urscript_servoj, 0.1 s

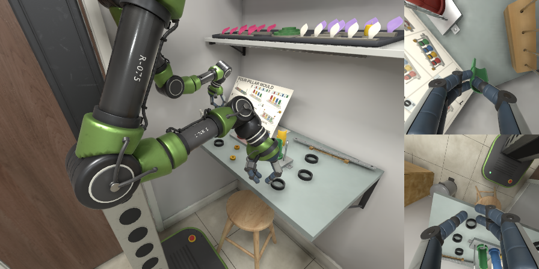R joints -8 -39 133 -41 -77 -104, 271 -270 1037, 10 -3 -99, -46 89 -7, 13, tips 0 -16 146, 12 14 147, -12 14 147. L joints 9 15 81 -27 -108 -54, 554 338 999, 23 -4 -97, -73 66 -20, 0, tips 0 7 145, 12 -6 146, -12 -6 146. Torso joints 842. Base. Camera -102 -568 1484, 42 74 -52, 84 -53 -8
servoj([-0.1442, -0.6843, 2.3216, -0.7155, -1.3354, -1.8105]) # right
rq_move(229) # right
set_thumb([0.000, -0.016, 0.146]) # right
set_index([0.012, 0.014, 0.147]) # right
set_middle([-0.012, 0.014, 0.147]) # right
servoj([0.1642, 0.2663, 1.4109, -0.4790, -1.8896, -0.9483]) # left
rq_move(255) # left
set_thumb([0.000, 0.007, 0.145]) # left
set_index([0.012, -0.006, 0.146]) # left
set_middle([-0.012, -0.006, 0.146]) # left
set_torso([0.842])
set_base([0.000, 0.000, 0.0000])

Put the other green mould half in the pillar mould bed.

set_index([0.012, 0.014, 0.146]) # right
set_middle([-0.012, 0.014, 0.146]) # right
servoj([0.1410, 0.2108, 1.5804, -0.1557, -1.9399, -0.6642]) # left
set_thumb([0.000, -0.003, 0.140]) # left
set_index([0.012, 0.001, 0.143]) # left
set_middle([-0.012, 0.002, 0.143]) # left
set_base([0.000, 0.000, 0.0001])
